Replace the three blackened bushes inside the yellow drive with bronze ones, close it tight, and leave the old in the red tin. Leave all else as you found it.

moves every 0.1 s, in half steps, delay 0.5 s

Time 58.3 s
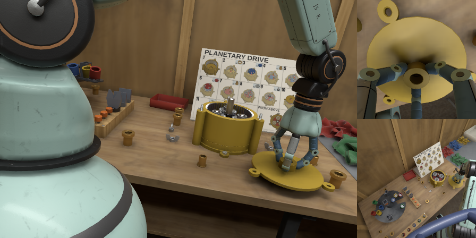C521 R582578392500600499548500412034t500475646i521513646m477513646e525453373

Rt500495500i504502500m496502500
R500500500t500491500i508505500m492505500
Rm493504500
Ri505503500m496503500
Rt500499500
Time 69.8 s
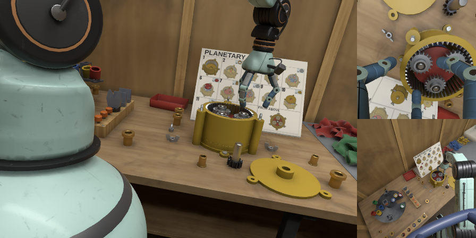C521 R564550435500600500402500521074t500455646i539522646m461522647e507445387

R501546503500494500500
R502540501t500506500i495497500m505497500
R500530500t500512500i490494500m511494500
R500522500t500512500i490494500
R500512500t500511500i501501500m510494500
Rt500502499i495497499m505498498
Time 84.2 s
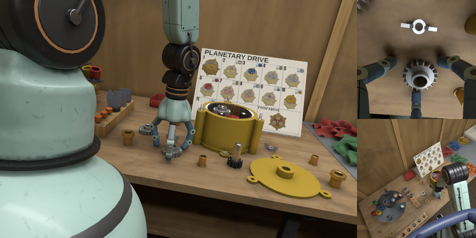C521 R506585410500600500586500448075t500454647i540522646m460522646e490440393

R514394516500526500500
R522392523500530500500
R529406531499530502500
R549436553499532502500
R567468571499532502500
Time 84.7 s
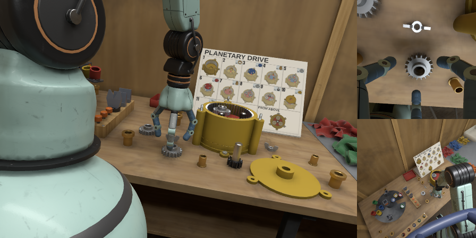C521 R506575410500600500584500445075t500454647i540522646m460522646e485432386

R579490582498530499500
R583500587498530499500
R583506587500530500500
R582508586503530499500
R571510576503526499500
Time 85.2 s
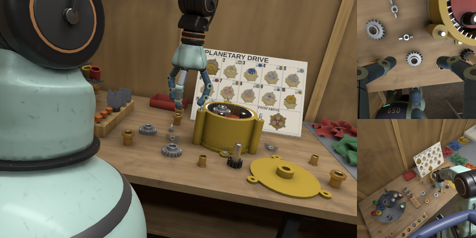C521 R514550418500600500566500425075t500454647i540522646m460522646e478423373

R560510563501522498500
R541508542501514498500
R525504525501508498500
R511502513
hold
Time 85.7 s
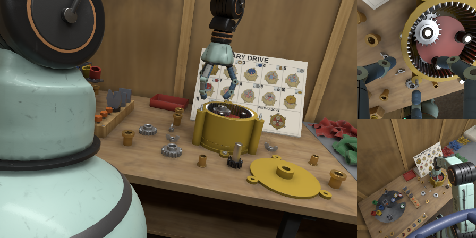C521 R535549441499600499542500409075t500454647i540522646m460522646e492436387

R500500500
hold
R500500500500502500500
hold
R500504500
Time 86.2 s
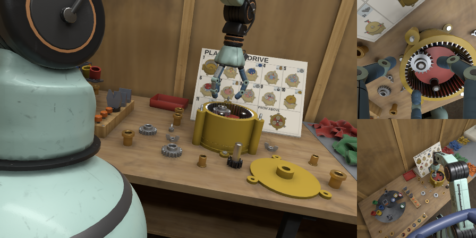C521 R545550451500600499530499405075t500454647i540522646m460522646e498445394

R498512499500496500500
R498528499
R498544499500496500500
R498550499
R498544499
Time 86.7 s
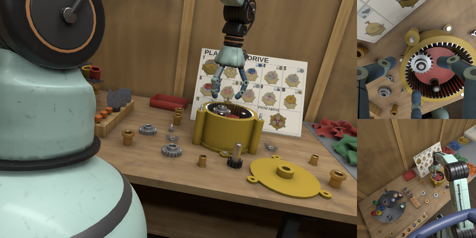C521 R545551451500600499530500405075t500454647i540522646m460522646e498445394

R500534500t500512500i490495501m510495501
R500524500
R500516500t500512500i489494500m510494500
Rt500501499i498500499m501500499
Rt500504498i493498498m507498498
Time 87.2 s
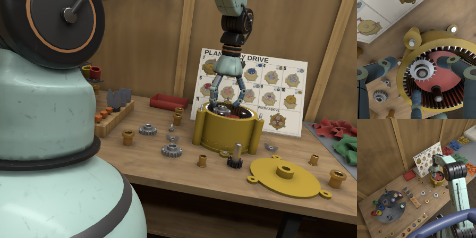C521 R545559451500600499533499405075t500454647i540522646m460522646e500449396

Rt500510497i486494496m514494496
R501502498t500516495i479490493m521490493
Rt500516495i479490493m521490493
Rt500516495i479490493m521491493
Rm521491493
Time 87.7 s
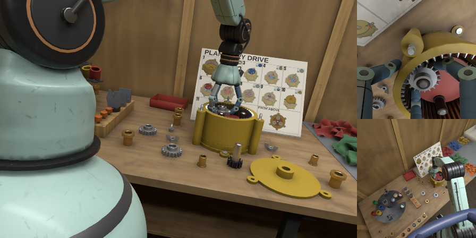C521 R545564451500600500533500405059t500464647i534518647m466518647e501451398

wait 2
R502500492
R503500486
R506498480i479492493m521492493
R509494475m521494493
R508486477i479495494m520496494
R506478480t500521494i479494493m520494493
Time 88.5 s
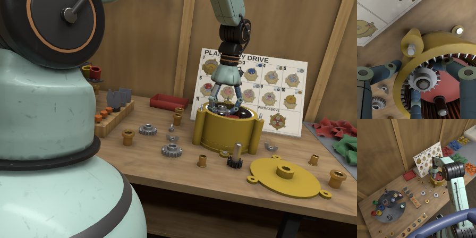C521 R545565451500600500533500405056t500465646i532517646m468517646e501451398

R506472485
R504468488t500524493
R502468492
R501470494
R500466496
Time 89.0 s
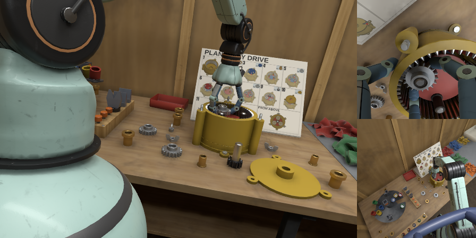C521 R546564450500600500533500405058t500458648i533512646m468513646e501450396

R498458495t500520495
R483462502t500508498i480495494
R459472513m520494494
R429484519t500506498
R404494524
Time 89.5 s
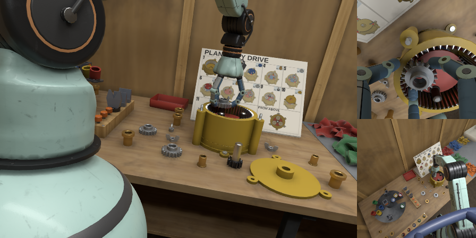C521 R546557450500600499532499405052t500467646i532511646m468511645e500447395

R390506528
R385518530
R387542531
R396562527
R404574524
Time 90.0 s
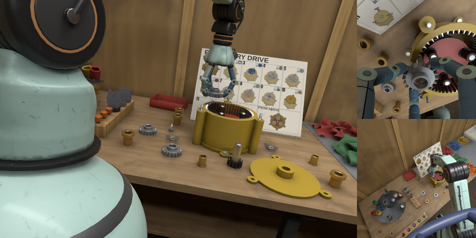C521 R534551452500600500532500405048t500473644i532513646m468513646e494442393

R405578522i479495493m521494493
R415574521
R430564517
R451554512
R469550507
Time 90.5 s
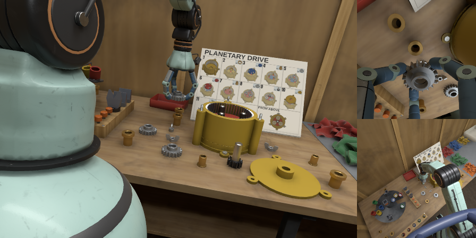C521 R505561459500600499533499405048t500473644i532513646m468513646e481441398

R487540502m521495493
R497530501t500505498i482494494m518493494
R500518500t500502499i491498498m509498498
Rt500499500i501500500m499500500
Rt500498500i503501500m498502500
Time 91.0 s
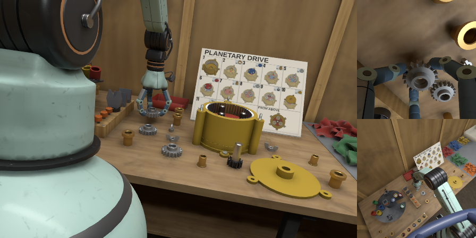C521 R486579464500600499533500405048t500473644i532513646m468513646e474451409

Rt500496500i504503500m497503500
Rt500485501i510508501m492508500
Rt500485501i510511501m491510500
Rt500488501i510511501m491511500
Rt500495501i508511501m498506501
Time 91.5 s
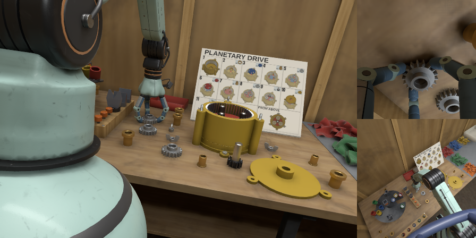C521 R485585464500600500533500405050t500472645i533513646m466513646e474455412

Rt500498501i507509501m503501501
hold
Ri504505501
Ri502503501m503498500
Ri501502501
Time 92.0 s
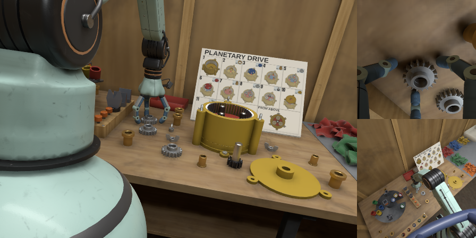C521 R485585465500600500533500405077t500456646i541522646m456523646e474455412

Ri500501500
Ri501500500
R500494500i497497500
R500482500t500503500i497496500m502499500
R511462497502494501500i496496500
R524444492503488499500t500505500i494496500m504498500
R545432487505476496500i496497500
R564430482507464495500t500505500i496497500m505497500
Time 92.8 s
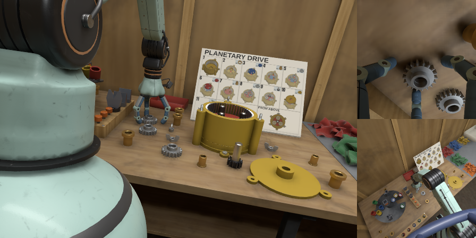C521 R485585465500600500533500405079t500455647i544527647m461522647e474455412

R574430480509458496500i496497500
R576432479509458496500t500505500i495498500m505497500
R577436477509458496500t500504500i495498500
R580436477511456497500t500505500i495498500m505497500
R583448476511456497500t500504500i495497500
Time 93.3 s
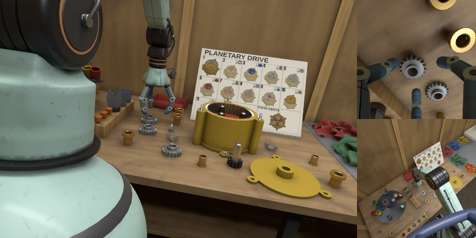C521 R490573463501600502542501409068t500459647i539522647m464521647e475447405

R587466476510458498500t500505500i495497500m505497500
R597482474510456498500t500504500i495497500
R601494472512456499500t500505500i495497500m505497500
R595500473511458501500i495497500
R585500475509462500500t500501500i499499500m501499500
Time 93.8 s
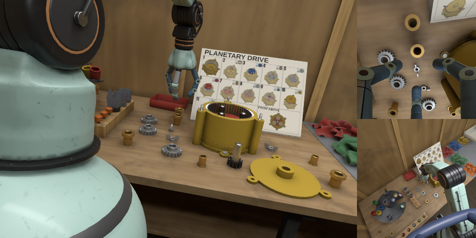C521 R511555457502599513574507433055t500466647i533519647m470517647e481436392

R564502482507472499500t500505499i493496498m507496498
R541502487504484500500t500501500i498499500m502499500
R521500495502492501500t500506498i492496497m508496497
R507500499500496500500t500499501i500500501m498501501
hold
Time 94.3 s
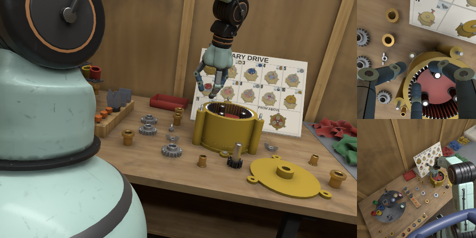C521 R536550451495597522594512468040t500473647i525515647m476514647e494436386

Rt500497501
hold
R500508500
R500520500500502500500
R498534499
